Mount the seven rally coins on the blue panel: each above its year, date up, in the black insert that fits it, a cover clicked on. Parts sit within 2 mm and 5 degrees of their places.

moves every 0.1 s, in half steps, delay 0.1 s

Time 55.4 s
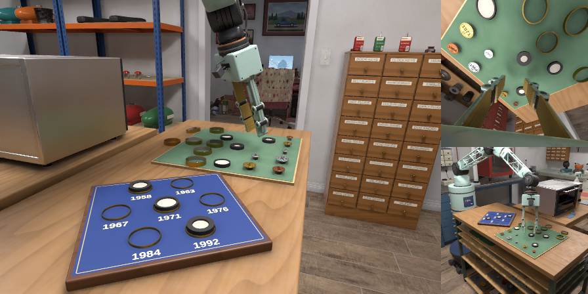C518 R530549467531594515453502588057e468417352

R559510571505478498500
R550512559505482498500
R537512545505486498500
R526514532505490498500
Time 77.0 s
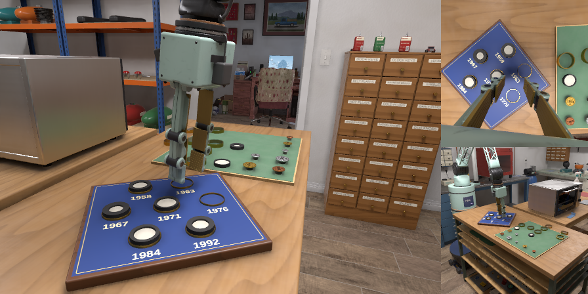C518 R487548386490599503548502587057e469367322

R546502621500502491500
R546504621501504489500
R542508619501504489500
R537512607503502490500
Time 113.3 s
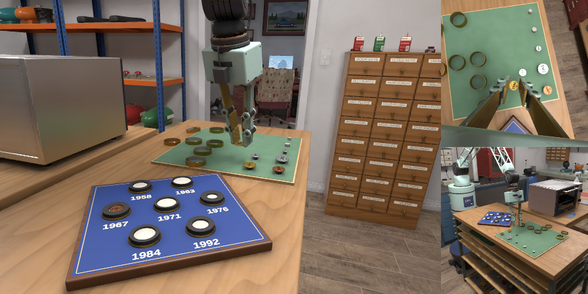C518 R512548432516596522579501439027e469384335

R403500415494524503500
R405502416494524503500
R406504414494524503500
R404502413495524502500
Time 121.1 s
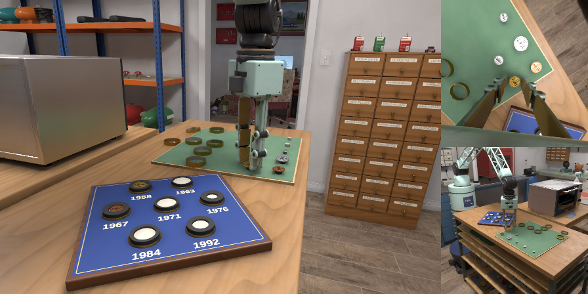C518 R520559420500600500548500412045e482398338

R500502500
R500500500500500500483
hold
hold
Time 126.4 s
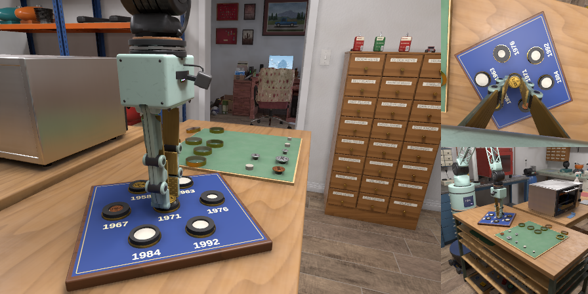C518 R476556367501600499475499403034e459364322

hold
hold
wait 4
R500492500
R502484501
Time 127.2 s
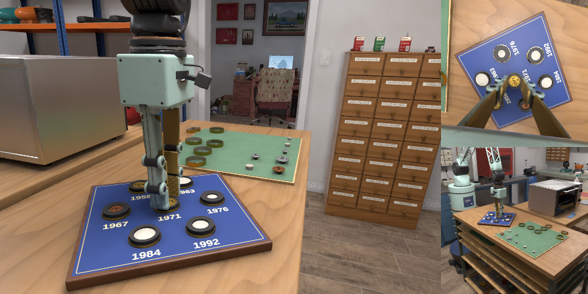C518 R476556367501600499475499403040e459364322

R506474506
R513470514498500499490
R528472531
R545478552500498500500
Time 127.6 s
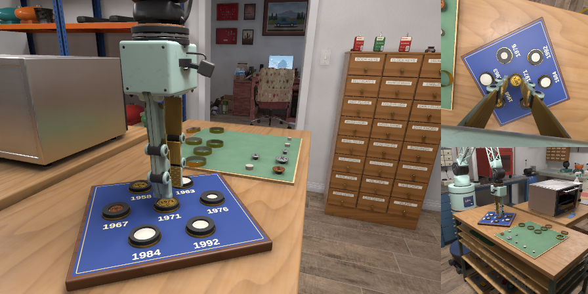C518 R477551369501600499475499403033e459361319

R564490571500496500500
R575496584502496501500
R580500592502496501500
R583502593503494499500
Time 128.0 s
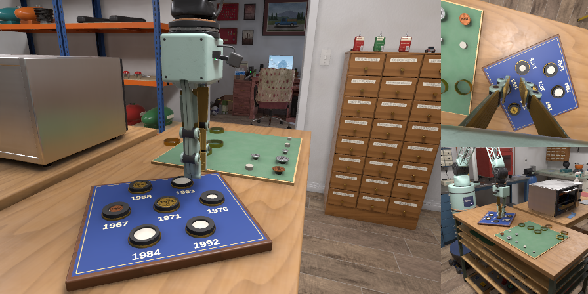C518 R491548384500600498477498403030e464366322

R583502593504494497500
R585502594504496497500
R585502594504496497500
R584502596505496498500
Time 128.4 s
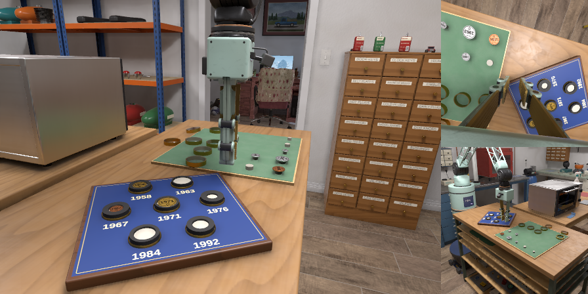C518 R508548403499600497481497402030e473378328

R582504595506496497500
R585504594506494497500
R582504595
R582504595504496497500
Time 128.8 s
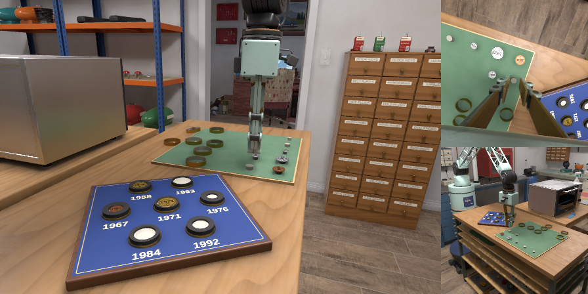C518 R527548425499600498485498401030e484399338

R579504589505496496500
R573508583506496497500
R564510574506496497500
R556512565
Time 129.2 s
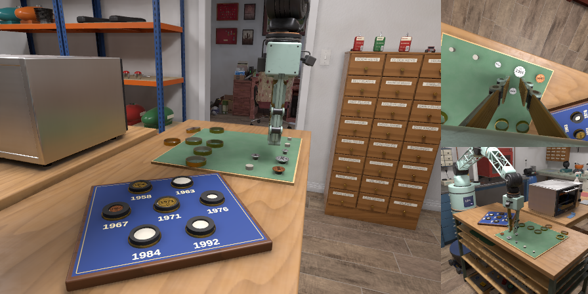C518 R540548439499600498487498401030e490417343

R548516558
R537514545505498498500
R527518533
R515514518504498497500
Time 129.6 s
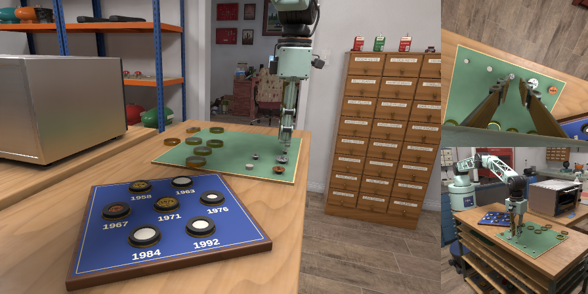C518 R549551450499600499489498401030e495441348

R506508510
R502504505
hold
hold
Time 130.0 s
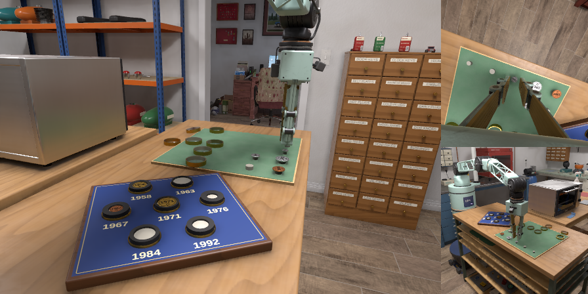C518 R551552451500600500489500401030e496448349

hold
hold
hold
R500508500
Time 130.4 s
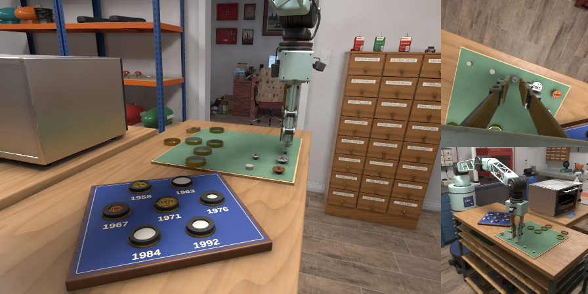C518 R551552451500600500489500401030e496447349

R500518500
R500528500
R500528500
R500522500
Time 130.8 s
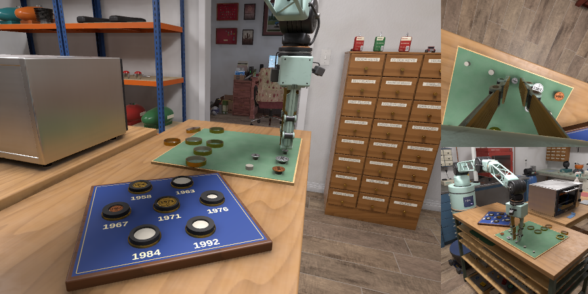C518 R551557451500600500489500401030e496450349

R500518500
R500512500
R500506500
hold
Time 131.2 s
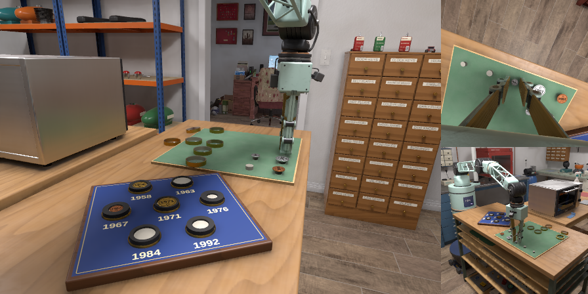C518 R551559451500600500489500401030e496451350

R500500500500500500483
hold
hold
hold
hold
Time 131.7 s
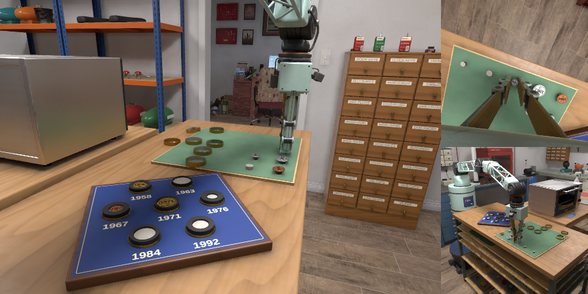C518 R551559451500600500489500401019e496451350

hold
R500500500500500500493
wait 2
R500490500
R498476499
R495460493500502500500
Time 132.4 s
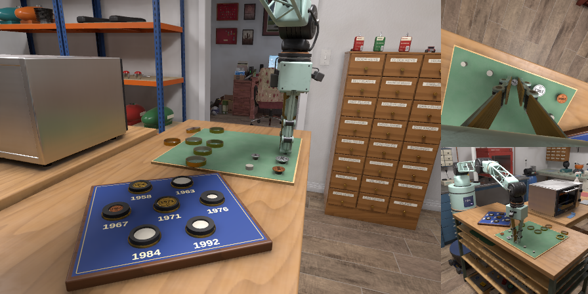C518 R551558452500600500489500401018e496451349

R489456483500504500500
R479458468500508500500
R467468452500510500500
R457480440499514502500
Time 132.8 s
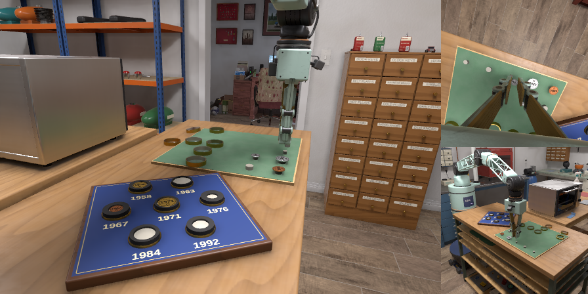C518 R547550445500600501484501401018e493428346

R451488427497516501500
R446496420496518503500
R437498411496520503500
R431498401496522503500
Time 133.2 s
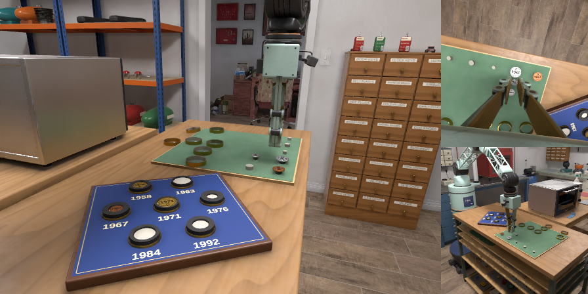C518 R537549432501600502473502404018e489409340

R426500393496524503500
R423498390494526503500
R422500389494526503500
R422500389494526503500
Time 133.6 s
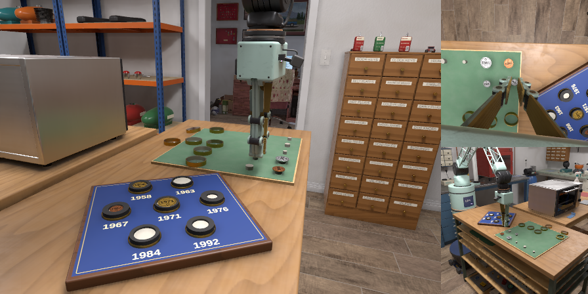C518 R522549410502600503457503410018e482387331

R423502387495526504500
R423506390494526506500
R429514397493524505500
R437520411494522503500
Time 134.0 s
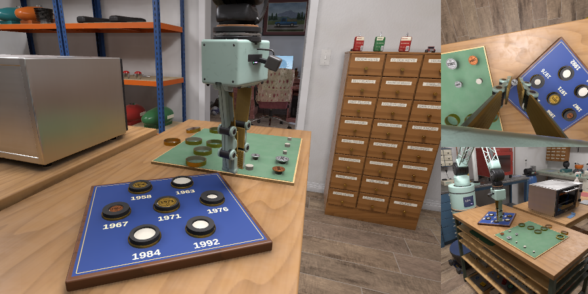C518 R506549387501600503441503419018e475371322

R452522433494516503500
R469522456495510504500
R485520478
R495516493496502503500
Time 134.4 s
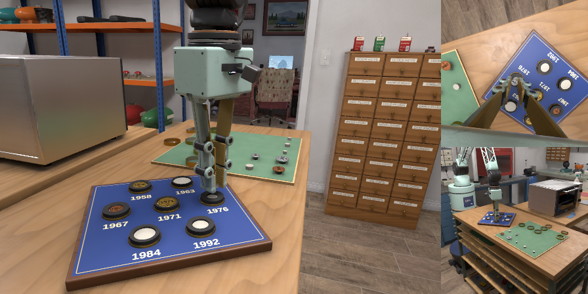C518 R497554374500600501433501426018e472367319

hold
R500504500
hold
hold
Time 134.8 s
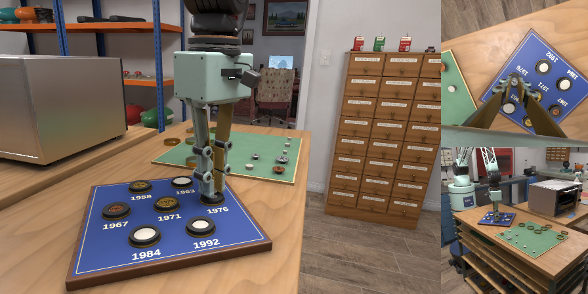C518 R497555373499600500432500426018e473368320

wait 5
R500504500500500500507
R500506500
R502508501
hold
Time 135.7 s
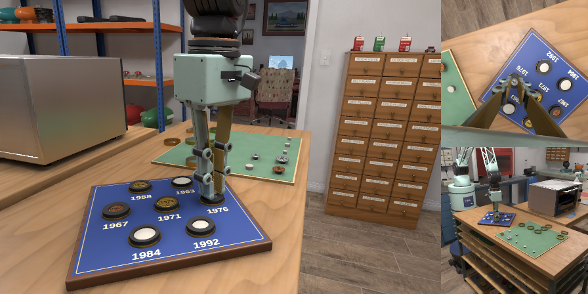C518 R497556374499600500433500426019e473369321

R500504500
hold
hold
hold
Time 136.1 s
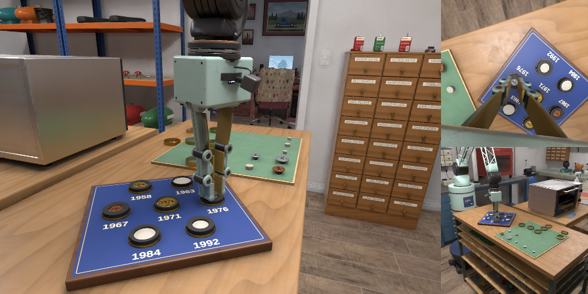C518 R497556373500600500433500426019e473369321

R500500500500500500510
R500500500500500500505
hold
hold
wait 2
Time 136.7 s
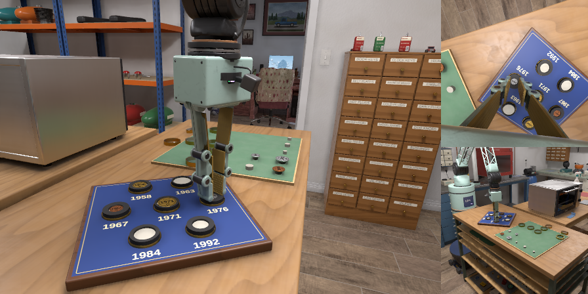C518 R497556373500600500433500426024e473369321

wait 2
R500494500
R501484503
R505472507500498500500
R512468516500494500524
R527472533500484500500
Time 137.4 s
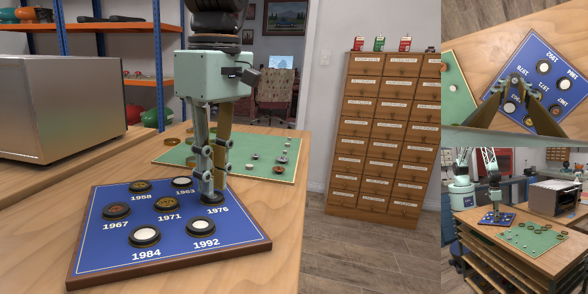C518 R498553374500600500433500426024e472367320

R544478554500476500500
R562488575500468500500
R572498589500462500500
R579502598501458498500
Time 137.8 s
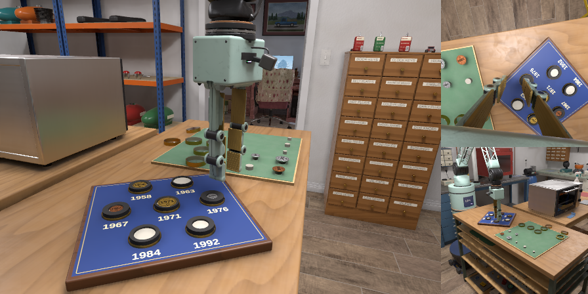C518 R506548384499600500445499416048e475370321

R580502600503458499500
R581500601504456497500
R581504601504456497500
R580506600504458497500
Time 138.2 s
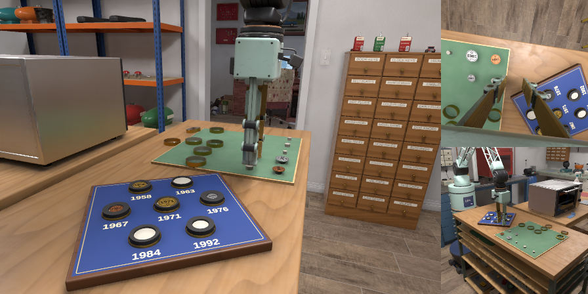C518 R524548407499600498477498403048e485389331

R579508598506458497500
R574510590506462497500
R563514577506468497500
R546516557506476497500
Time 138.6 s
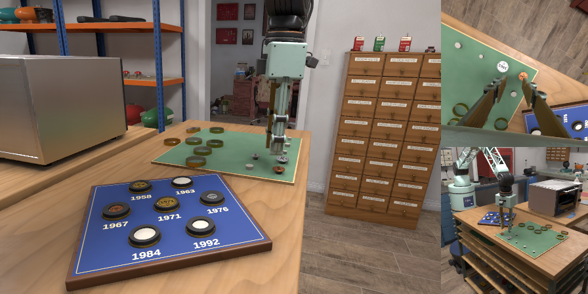C518 R539549426498600498506498400048e492409339

R528514536505484496500
R513508518
R504508509504498497500
hold
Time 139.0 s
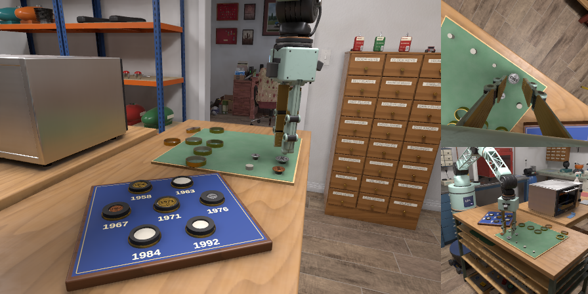C518 R544552433499600499516499401048e493416341

hold
R500500500
hold
hold
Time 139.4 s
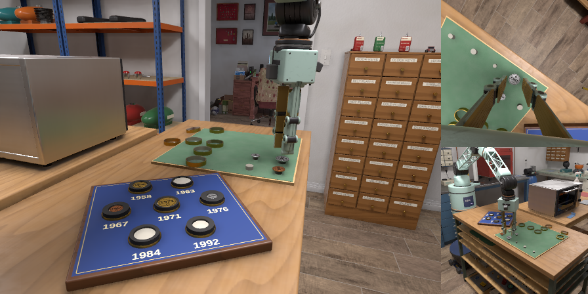C518 R545552433500600500516500401048e493415341

hold
R500508500
R500518500
R499526502
R499528502
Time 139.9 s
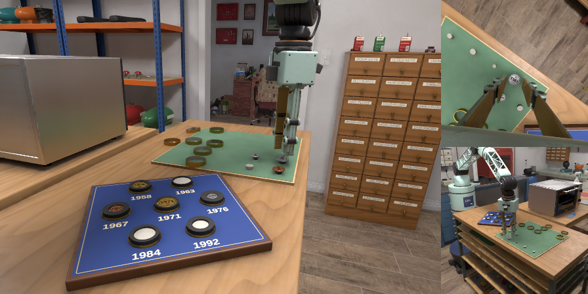C518 R545554433500600500515500401048e494416341

R500524500
R500518500
R500508500
R500504500
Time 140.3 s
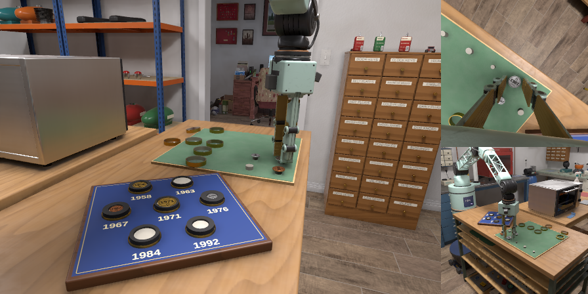C518 R545559433500600500515500401048e494419342

hold
R500500500500500500483
hold
hold
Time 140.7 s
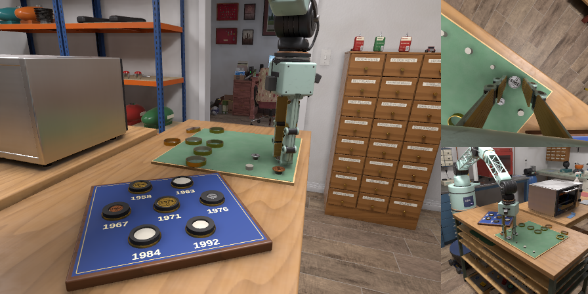C518 R545559433500600500515500401047e494419342

hold
hold
R500500500500500500493
R500500500500500500504
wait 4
R500490500
R498478499
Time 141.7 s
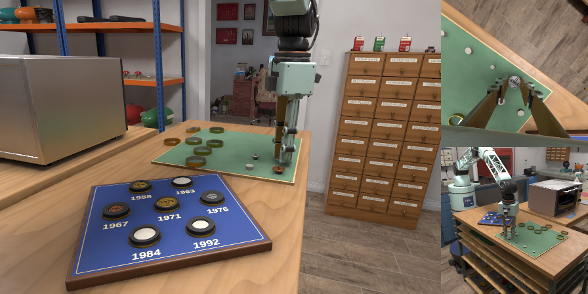C518 R545559433500600500515500401036e494419342

R494462494500502500500
R483456489500508500500
R463460475500516500500
R440470463500524500500
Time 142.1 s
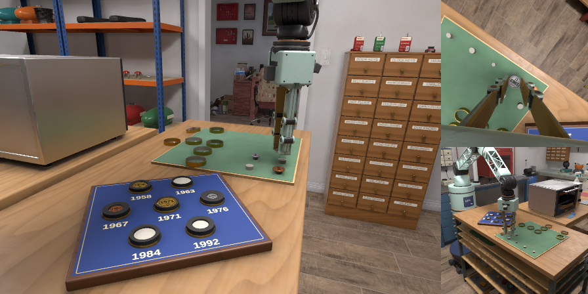C518 R542552431500600500512500401036e493413340

R417482448499534502500
R402490437497542501500
R393498433496544503500
R390500431495546504500
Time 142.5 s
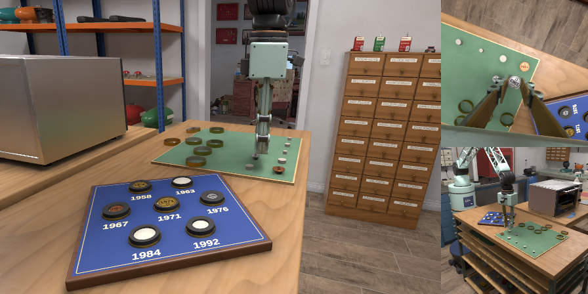C518 R525549420501600502486502401036e484394335

R391500429495546504500
R391500429495546504500
R391502429495546504500
R393508433495546504500
